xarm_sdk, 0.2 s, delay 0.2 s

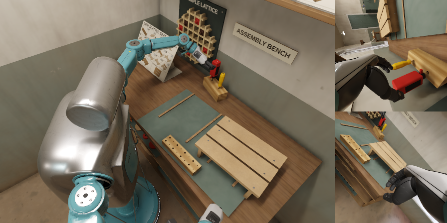R 417 -281 223, 1 0 -100, 70 71 1, 17, tips 15 30 124, 24 63 125, 7 63 125. L 579 582 227, 74 31 -60, -35 93 5, 70, tips 15 -4 124, 23 -89 125, 6 -89 125. Base. Camera 282 -412 959, 2 64 -77, 100 -4 0
right.set_servo_cartesian([417.5, -280.5, 222.9, 179.7, 0.2, 135.5])
right.set_gripper_position(154)
right.move_thumb(14.8, 30.2, 124.3)
right.move_index(23.7, 62.8, 125.4)
right.move_middle(6.7, 62.6, 125.4)
left.set_servo_cartesian([579.2, 582.3, 227.3, 175.5, 53.0, -162.9])
left.set_gripper_position(623)
left.move_thumb(15.1, -3.8, 124.1)
left.move_index(23.4, -89.3, 124.9)
left.move_middle(6.5, -88.9, 125.3)
base.move(0.0, 0.0, 0.0)

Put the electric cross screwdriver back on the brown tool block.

right.set_servo_cartesian([417.6, -280.6, 222.7, 179.7, 0.2, 135.5])
right.set_gripper_position(159)
right.move_thumb(14.8, 30.0, 124.3)
right.move_index(23.7, 63.2, 125.5)
right.move_middle(6.7, 62.7, 125.4)
left.set_servo_cartesian([546.9, 568.4, 267.9, 175.8, 52.9, -162.9])
left.move_thumb(15.2, -3.6, 124.0)
left.move_index(23.4, -90.0, 124.8)
left.move_middle(6.4, -89.0, 125.2)
base.move(0.0, -0.2, 0.0)
